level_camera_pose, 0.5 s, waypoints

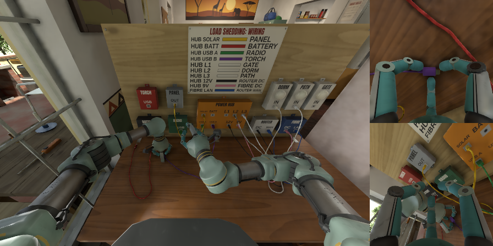R 19 352 432, -31 0 95, 16 99 5, 32, tips 0 -24 147, 21 12 146, -21 12 146. L -135 605 482, 0 100 0, -96 0 29, 36, tips 0 26 132, 23 -13 133, -22 -13 132. Base. Head 0 36. Camera 609, 0 59 81, 100 0 0
R505588358469500595516599505032t500500500i500500500m500500500 L466651371500600500404500529036t500500500i500500500m500500500 B500500500 E500500

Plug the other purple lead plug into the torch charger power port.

L466653370500600500404500529028t500495501i496502500m503502501
